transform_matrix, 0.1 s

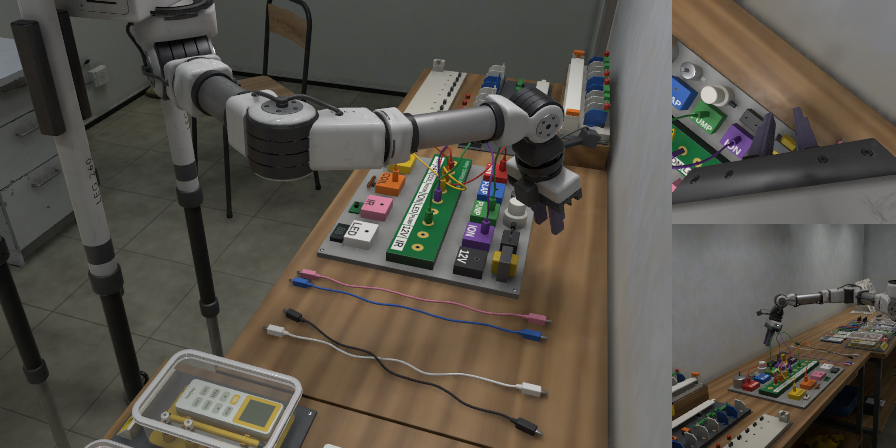R 875 27 108, 25 28 -93, 74 -67 0, 26. Base. Camera 799 -908 677, -25 80 -55, 95 30 0
matrix: 0.625 0.739 0.252 0.875 0.684 -0.674 0.278 0.027 0.375 -0.001 -0.927 0.108; gripper: 0.026
base: 0.000 0.000 0.000

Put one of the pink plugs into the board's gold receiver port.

matrix: 0.681 0.611 0.404 0.864 0.518 -0.792 0.324 -0.011 0.518 -0.012 -0.855 0.107
